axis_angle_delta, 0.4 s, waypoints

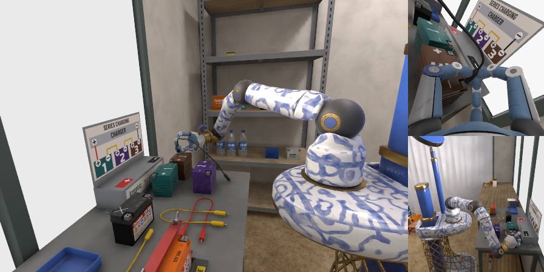R 569 -312 113, 76 65 -6, 65 -75 10, 7, tips 0 -15 131, 8 6 131, -7 6 131. Base. Camera 392 566 393, 5 -97 -26, -100 -5 -4

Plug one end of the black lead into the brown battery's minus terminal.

position: -0.1 0.0 0.2; rotation: 0.28 -0.96 -0.06 0.2; gripper: 0.0; thumb: 0.0 1.3 -0.9; index: -0.4 -1.2 -0.7; middle: -0.1 -0.9 -0.2
base: 0.0 0.0 0.0
